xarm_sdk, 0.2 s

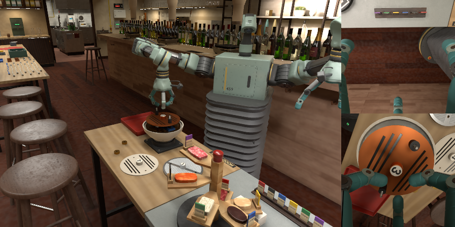R 381 -298 988, 0 0 -100, 89 -45 0, 37, tips 0 -26 132, 23 13 132, -23 13 132. L 526 363 1141, 0 0 -100, 0 -100 0, 142, tips 0 82 147, 71 -41 147, -71 -41 147. Base. Camera 1375 259 1411, -82 -43 -37, -46 89 0
right.set_servo_cartesian([380.9, -297.8, 987.7, 179.8, 0.0, 63.4])
right.set_gripper_position(220)
right.move_thumb(0.0, -26.4, 132.0)
right.move_index(22.8, 13.0, 132.3)
right.move_middle(-23.0, 13.3, 132.4)
left.set_servo_cartesian([526.2, 363.4, 1141.1, 179.9, 0.1, 0.0])
left.set_gripper_position(850)
left.move_thumb(0.0, 82.0, 146.6)
left.move_index(71.1, -41.0, 146.5)
left.move_middle(-71.1, -41.0, 146.5)
base.move(0.0, 0.0, 0.0)

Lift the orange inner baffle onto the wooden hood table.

right.set_servo_cartesian([378.5, -297.4, 945.4, 180.1, 0.1, 63.4])
right.move_thumb(0.0, -26.3, 132.0)
right.move_index(22.8, 12.9, 132.4)
right.move_middle(-23.5, 13.2, 132.4)
left.set_servo_cartesian([526.6, 363.5, 1140.8, 180.0, 0.1, 0.0])
